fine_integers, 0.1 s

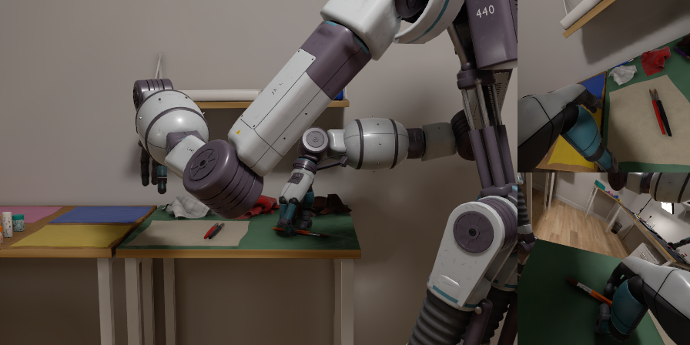R 499 -51 761, 1 0 -100, -14 99 -1, 12, tips 24 35 133, 26 81 136, 8 54 93. L 706 245 913, 1 0 -100, -89 46 -1, 119, tips 21 13 152, 30 -130 154, 6 -130 154. Base. Camera -784 1398 1202, 69 -71 -14, -72 -70 -1
49910,-5071,76148,-2218,31269,-78,1200,2399,3517,13312,2607,8104,13561,849,5411,9268,70637,24531,91271,-16267,26802,-91,11900,2136,1350,15194,2995,-12959,15360,582,-13010,15448,0,0,0

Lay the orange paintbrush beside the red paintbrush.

49910,-5071,75948,-2220,31269,-77,1186,2409,3491,13388,2609,8106,13555,850,5388,9267,70638,24530,91269,-16267,26802,-91,11900,2134,1350,15194,2996,-12959,15360,582,-13010,15448,5,-23,1
